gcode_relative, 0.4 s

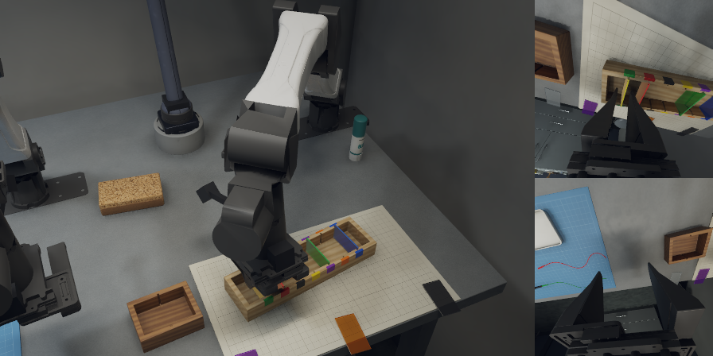R 397 -293 114, -1 5 -100, -5 100 5, 75. L 422 -3 39, 18 1 -98, -16 99 -1, 20. Camera 871 -176 656, -69 29 -66, 39 92 0

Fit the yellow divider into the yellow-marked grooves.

T1 G91 G1 X0.1 Y0.0 Z0.0
T2 G91 G1 X-0.7 Y1.5 Z-10.1 A0.8 B1.0 C0.1 S20.0
